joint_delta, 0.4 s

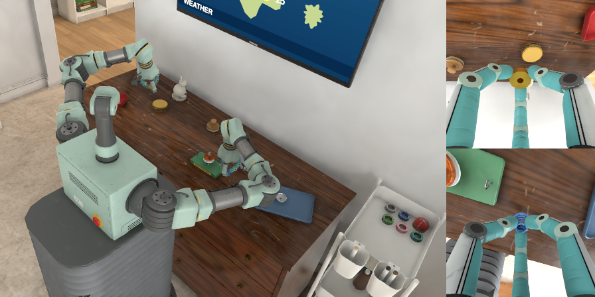R joints 83 27 -78 100 -141 118 -51, 525 -100 88, 11 3 -99, -14 -99 -5, 13, tips 0 -13 146, 13 8 146, -12 8 146. L joints 105 60 -87 95 -137 114 124, 559 419 226, 34 14 -93, -61 79 -10, 24, tips 0 19 147, 17 -10 146, -18 -10 147. Torso joints 250. Base. Camera -470 -768 1216, 62 44 -65, 66 -74 12

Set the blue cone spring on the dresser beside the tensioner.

R456480466425517473468487t500506498i493496497m506496497 L502500500502500502500485t500490496i490507495m513507494 B500500500
